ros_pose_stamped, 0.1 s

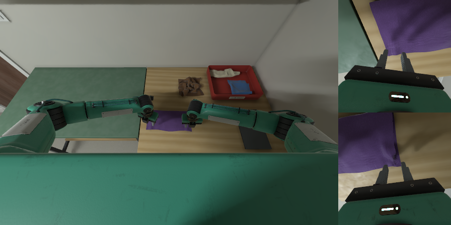R 466 -129 49, 2 0 -100, -1 -100 0, 36. L 486 120 53, -2 1 -100, -37 -93 0, 37. Base. Head 0 60. Camera 122 0 815, 50 0 -87, 0 -100 0
right_pose: {position: {x: 0.4662, y: -0.1289, z: 0.0490}, orientation: {x: 1.000, y: -0.006, z: 0.012, w: 0.002}}
right_gripper: {position: 0.0360}
left_pose: {position: {x: 0.4857, y: 0.1201, z: 0.0530}, orientation: {x: -0.982, y: 0.191, z: 0.009, w: 0.001}}
left_gripper: {position: 0.0366}
base: {forward: 0.0000, left: 0.0000, turn_left: 0.000}
head: {pan: -0.001, tilt: 1.046}

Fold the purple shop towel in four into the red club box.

right_pose: {position: {x: 0.4651, y: -0.1278, z: 0.0545}, orientation: {x: 1.000, y: -0.006, z: 0.013, w: 0.002}}
left_pose: {position: {x: 0.4927, y: 0.1186, z: 0.0612}, orientation: {x: -0.966, y: 0.257, z: 0.014, w: 0.001}}
base: {forward: -0.0001, left: 0.0002, turn_left: 0.000}
head: {pan: 0.001, tilt: 1.046}
